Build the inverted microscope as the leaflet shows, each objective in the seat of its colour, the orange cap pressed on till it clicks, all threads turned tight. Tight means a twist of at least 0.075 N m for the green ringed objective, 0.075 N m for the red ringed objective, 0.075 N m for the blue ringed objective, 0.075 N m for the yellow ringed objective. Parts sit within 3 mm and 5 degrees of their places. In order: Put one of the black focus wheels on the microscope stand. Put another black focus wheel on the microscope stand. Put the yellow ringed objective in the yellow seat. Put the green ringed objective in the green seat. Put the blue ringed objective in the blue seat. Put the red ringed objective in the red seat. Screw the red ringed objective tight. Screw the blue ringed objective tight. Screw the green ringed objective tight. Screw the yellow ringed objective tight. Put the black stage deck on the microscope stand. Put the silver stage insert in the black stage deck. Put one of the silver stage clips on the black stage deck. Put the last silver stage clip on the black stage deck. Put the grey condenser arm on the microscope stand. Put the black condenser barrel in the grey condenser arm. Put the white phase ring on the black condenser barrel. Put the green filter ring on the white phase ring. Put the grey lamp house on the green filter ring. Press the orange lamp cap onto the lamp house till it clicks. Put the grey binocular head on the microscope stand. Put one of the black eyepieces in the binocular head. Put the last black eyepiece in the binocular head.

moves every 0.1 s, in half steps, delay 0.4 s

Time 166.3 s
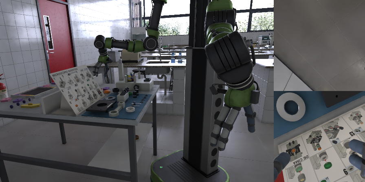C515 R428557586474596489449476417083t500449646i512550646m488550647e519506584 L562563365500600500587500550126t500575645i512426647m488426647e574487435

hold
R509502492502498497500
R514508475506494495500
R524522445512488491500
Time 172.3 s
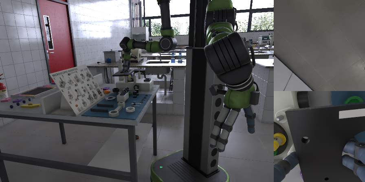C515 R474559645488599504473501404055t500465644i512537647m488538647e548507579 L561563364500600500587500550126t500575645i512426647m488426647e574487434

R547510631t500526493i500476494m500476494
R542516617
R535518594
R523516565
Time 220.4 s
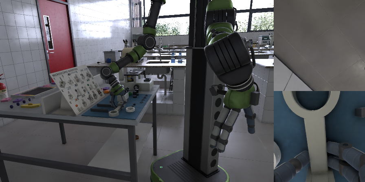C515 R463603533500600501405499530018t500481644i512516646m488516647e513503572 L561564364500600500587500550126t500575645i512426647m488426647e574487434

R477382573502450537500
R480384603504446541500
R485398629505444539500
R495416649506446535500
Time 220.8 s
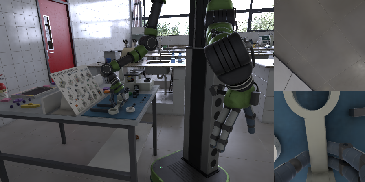C515 R461596535493600500403494521018t500481644i512516646m488516647e521506576 L561564363500600500587500550126t500575645i512426647m488426647e574487434

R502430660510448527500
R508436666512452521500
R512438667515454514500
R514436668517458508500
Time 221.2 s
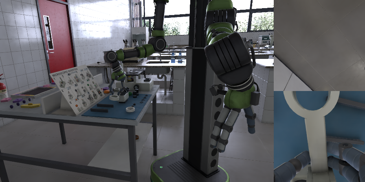C515 R457578551472596496404472492018t500481644i512516646m488516647e538508585 L561564364500600500587500550126t500575645i512426647m488426647e574487434

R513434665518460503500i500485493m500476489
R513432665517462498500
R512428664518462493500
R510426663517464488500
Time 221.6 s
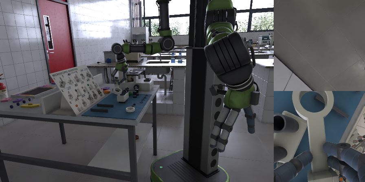C515 R458567577463593492414463465015t500482644i512513645m488517647e550507587 L561563364500600500587500550126t500575645i512426647m488426647e574487434

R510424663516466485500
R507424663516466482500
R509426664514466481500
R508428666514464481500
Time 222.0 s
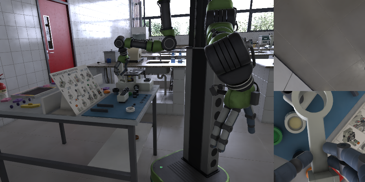C515 R461556603466594492424467444015t500483644i512513646m488517647e550507583 L561564364500600500587500550126t500575645i512426647m488426647e574487434

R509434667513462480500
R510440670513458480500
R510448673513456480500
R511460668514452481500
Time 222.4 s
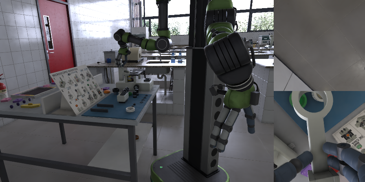C515 R462544629476597494434479428015t500483644i512513646m488517647e538508586 L561563364500600500587500550126t500575645i512426647m488426647e574487434

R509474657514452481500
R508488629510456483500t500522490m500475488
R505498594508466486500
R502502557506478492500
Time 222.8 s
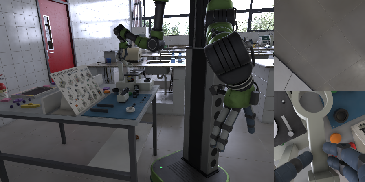C515 R464535656489599495451490414015t500483644i512513646m488517647e526506595 L561563364500600500587500550126t500575645i512426647m488426647e574487434

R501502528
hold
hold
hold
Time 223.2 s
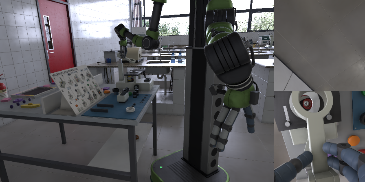C515 R466533675498600499471499404015t500483644i512513646m488517647e521504603 L561563364500600500587500550126t500575645i512426647m488426647e574487434

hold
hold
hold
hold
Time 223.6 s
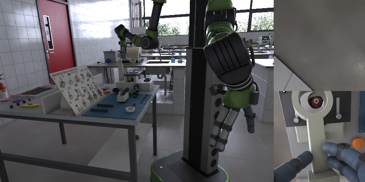C515 R466533678499600501474500403015t500483644i512513646m488517647e520504603 L561563364500600500587500550126t500575645i512426647m488426647e574487434

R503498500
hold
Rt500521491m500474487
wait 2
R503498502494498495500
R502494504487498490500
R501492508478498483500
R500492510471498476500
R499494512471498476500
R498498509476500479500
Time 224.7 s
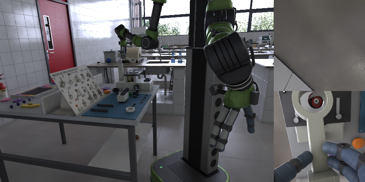C515 R466533677500600499475499403015t500483644i512513645m488517647e519504604 L561563364500600500587500550126t500575645i512426647m488426647e574487434

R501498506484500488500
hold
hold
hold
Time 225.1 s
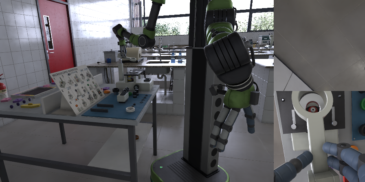C515 R466533679513598484475488404015t500482644i512513645m488517647e512500612 L561563364500600500587500550126t500575645i512426647m488426647e574487434

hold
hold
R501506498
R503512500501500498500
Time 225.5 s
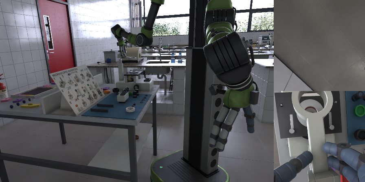C515 R466533679516596479474484405015t500482644i512513645m488517647e511499614 L561563364500600500587500550126t500575645i512426647m488426647e574487434

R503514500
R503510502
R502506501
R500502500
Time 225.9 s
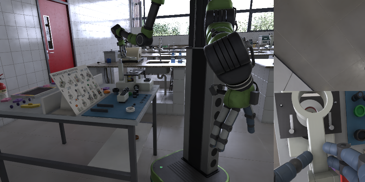C515 R466533679516596479474484405015t500482644i512513645m488517647e511499614 L561563364500600500587500550126t500575645i512426647m488426647e574487434

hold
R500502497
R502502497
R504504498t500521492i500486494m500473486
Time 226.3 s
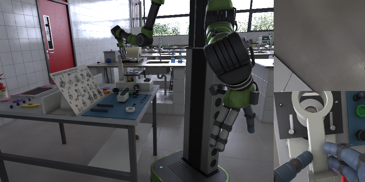C515 R466535679517596480474485405015t500482644i512513645m488517647e511499614 L561563364500600500587500550126t500575645i512426647m488426647e574487434

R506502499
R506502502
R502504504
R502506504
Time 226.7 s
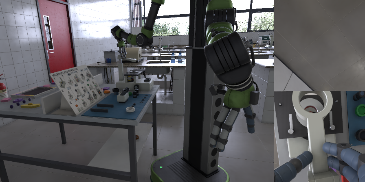C515 R466535678517597480474485405015t500482644i512513645m488517647e511499613 L561563364500600500587500550126t500575645i512426647m488426647e574487434

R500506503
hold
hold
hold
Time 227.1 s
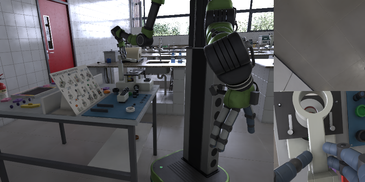C515 R466536678517596480474484405015t500482644i512513645m488516647e511500613 L561563364500600500587500550126t500575645i512426647m488426647e574487434

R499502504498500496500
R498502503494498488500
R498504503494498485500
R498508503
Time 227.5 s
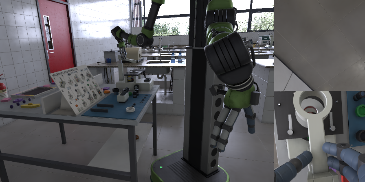C515 R467536678517596480474484405015t500482645i512513645m488516646e511500613 L561563364500600500587500550126t500575645i512426647m488426647e574487434

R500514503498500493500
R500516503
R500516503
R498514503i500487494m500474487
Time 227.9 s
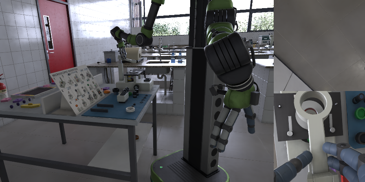C515 R466537678522595477475483405015t500482645i512513646m488516646e509498615 L561564364500600500587500550126t500575645i512426647m488426647e574487434

R500514503
R500514503t500518492i500498499m500472486
R500514503
R500514503
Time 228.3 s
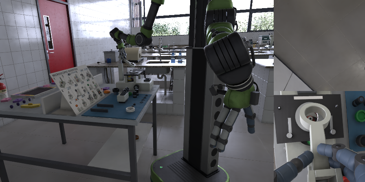C515 R466539678524594477474483405008t500484644i512501640m488518646e509498615 L561563364500600500587500550126t500575645i512426647m488426647e574487434

R502498501
hold
hold
hold
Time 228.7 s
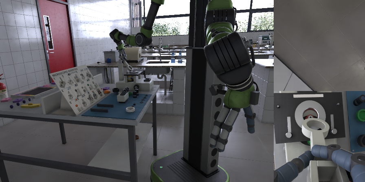C515 R466541678524594477474483405006t500485644i512498639m488518646e509498615 L561563364500600500587500550126t500575645i512426647m488426647e574487434

hold
hold
R500494503
R500490503
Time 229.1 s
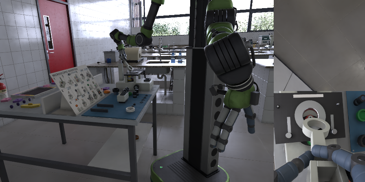C515 R466541678524594477474483405006t500485644i512499639m488518646e509498615 L561563364500600500587500550126t500575645i512426647m488426647e574487434

R502484501
R504478501
R506470499
R507462500
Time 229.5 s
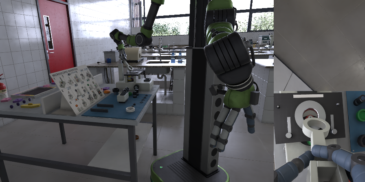C515 R466541678524594477474483405006t500485644i512499639m488518646e509498615 L561563364500600500587500550126t500575645i512426647m488426647e574487434

R507458500t500516493
R507456500
R507462498
R506468499
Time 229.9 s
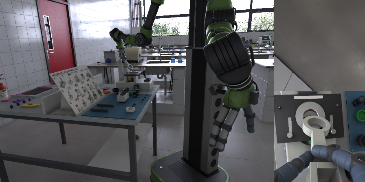C515 R467537678524594477474483405006t500485644i512499639m488518646e509498615 L561563364500600500587500550126t500575645i512426647m488426647e574487434

hold
R503488500
hold
hold
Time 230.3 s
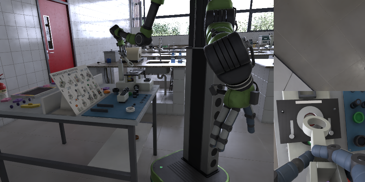C515 R467531678524594477474483405006t500485644i512498639m488518646e509498615 L561563364500600500587500550126t500575645i512426647m488426647e574487434

hold
R499494492498492499500
R497492478498480496500
R489492452496458492500
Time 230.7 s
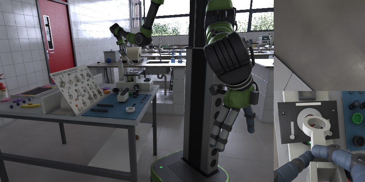C515 R467529678524594477474483405006t500485644i512498639m488518646e508498616 L561563364500600500587500550126t500575645i512426647m488426647e574487434

R482494424494440488500
R476504399494426485500
R472514381495418484500
R470526370496414482500
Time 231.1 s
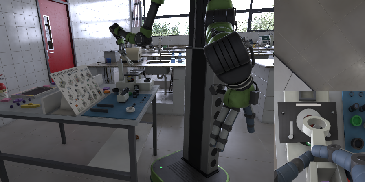C515 R467529675528594478483482403006t500485644i512498639m488518646e509498614 L561563364500600500587500550126t500575645i512426647m488426647e574487434

R469536362498414483500
R467546355499416484500
R466558352502418487500
R463568349506422489500
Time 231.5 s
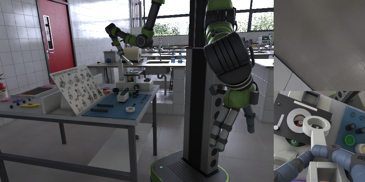C515 R462530657543590492524480405006t500485644i512498639m488518646e512503602 L561563364500600500587500550126t500575645i512426647m488426647e574487434

R464576348506428492500
R464584348508432493500
R465590351509434494500
R464598355511436496500
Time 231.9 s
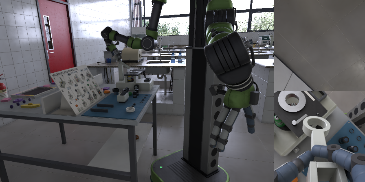C515 R456539634549586515563477426006t500485644i512499639m488518646e521506590 L561563364500600500587500550126t500575645i512426647m488426647e574487434

R466604359512436497500
R467612368511436498500
R470616377513436500500
R476614399513440500500
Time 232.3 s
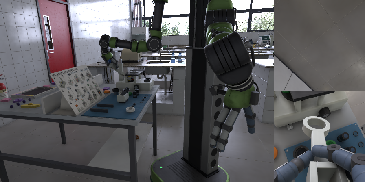C515 R449553610543582538586477454006t500485644i512499639m488518646e527507585 L561563364500600500587500550126t500575645i512426647m488426647e574487434

R481604423512446501500
R489582452507460500500
R492556474504472501500
hold
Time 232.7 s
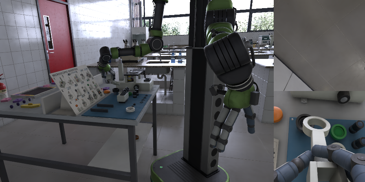C515 R444571590527577558596478485006t500485644i512499639m488518646e526507582 L561564364500600500587500550126t500575645i512426647m488426647e574487434

R500512497
hold
hold
hold
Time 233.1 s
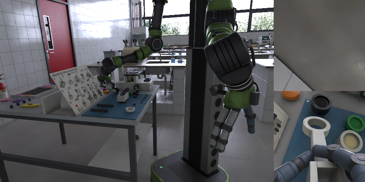C515 R442582584515574565598478503006t500485644i512499639m488518646e525507580 L561564364500600500587500550126t500575645i512426647m488426647e574487434

hold
hold
R499498504
hold
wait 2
